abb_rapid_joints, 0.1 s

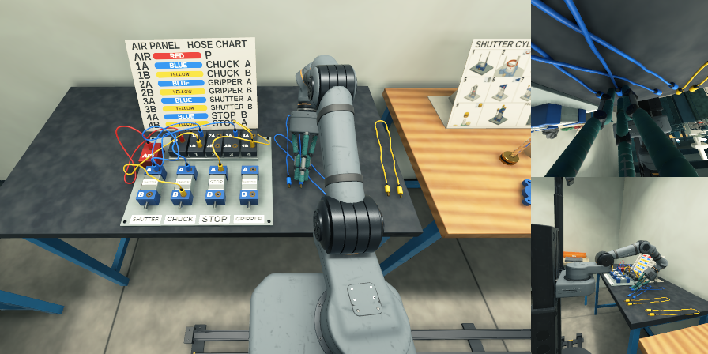R joints -6 4 62 66 -35 119 116, 481 53 20, -71 7 -70, 27 -90 -36, 17. Torso joints 716. Base. Head 0 55. Camera 12 169 689, 57 0 -82, 0 -100 0
MoveAbsJ [-5.7,3.6,62.3,66.3,-34.8,118.9,115.7], vmax, fine, tool0;
g_MoveTo 16.7;
Set_torso [715.7];
Set_base [0.0,0.0,0.0];
Set_head [-0.1,55.0];

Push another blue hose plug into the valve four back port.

MoveAbsJ [-6.4,3.5,58.3,69.6,-35.0,117.3,115.4], vmax, fine, tool0;
g_MoveTo 0.0;
Set_base [0.0,-0.1,0.0];
